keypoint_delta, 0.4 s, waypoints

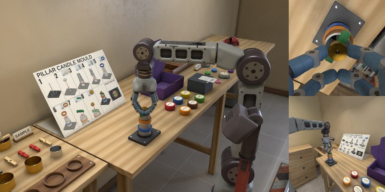R 0 555 1020, -1 100 0, 100 1 -3, 22, tips 19 -17 146, 18 20 147, -18 7 142, -18 -7 142. Base. Camera 695, 0 43 90, 100 0 0

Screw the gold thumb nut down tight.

R502500500495500494505500507t500496500i500503500m500503500r500497500 B500500500
